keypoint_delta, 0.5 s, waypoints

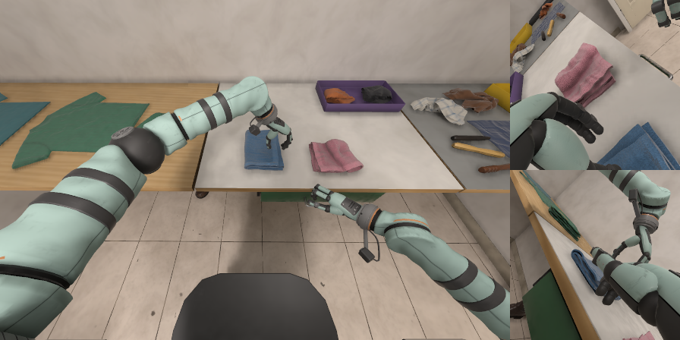R 193 477 214, -33 88 34, -60 -47 65, 0, tips 54 80 67, 19 68 88, 4 71 93. L 73 421 403, -11 99 -1, -99 -11 -12, 36, tips 13 -15 104, 18 -64 105, 3 -63 105. Base. Head 0 45. Camera 1329, 0 81 58, 100 0 0

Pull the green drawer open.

R537602445520451590536440590t499500499i500499500m500500500 L500500500495500499504501500t500501500i500499500m500500500 B500500500 E500500
